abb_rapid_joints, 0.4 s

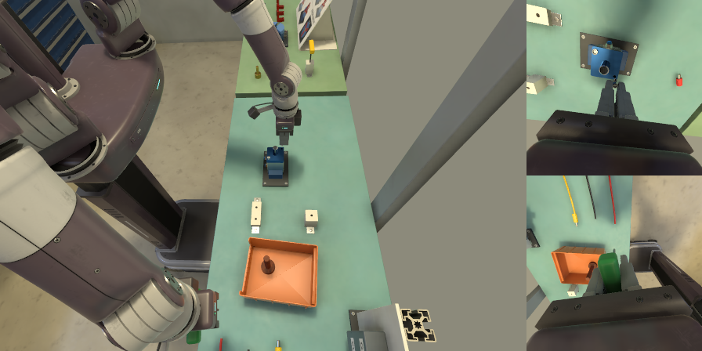R joints 45 25 31 93 0 31 -143, 336 -463 1093, 0 0 -100, -99 -13 0, 24. L joints -20 55 18 77 -1 30 20, 490 36 988, -1 1 -100, 1 100 1, 9. Torso joints 904. Base. Camera 479 -482 1602, -7 53 -85, 100 4 -6
T_ROB_R: MoveAbsJ [44.8,24.7,31.0,93.3,0.1,31.1,-142.6], vmax, fine, tool0;
T_ROB_R: g_MoveTo 23.6;
T_ROB_L: MoveAbsJ [-19.6,55.0,18.3,76.9,-0.8,30.3,19.6], vmax, fine, tool0;
T_ROB_L: g_MoveTo 8.9;
Set_torso [903.7];
Set_base [0.0,0.0,0.0];

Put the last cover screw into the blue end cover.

T_ROB_R: MoveAbsJ [44.8,24.6,31.0,93.3,0.0,31.1,-142.5], vmax, fine, tool0;
T_ROB_R: g_MoveTo 0.0;
T_ROB_L: MoveAbsJ [-19.6,55.2,18.4,76.9,-0.7,30.1,19.5], vmax, fine, tool0;
T_ROB_L: g_MoveTo 0.0;
Set_base [0.1,0.0,0.0];
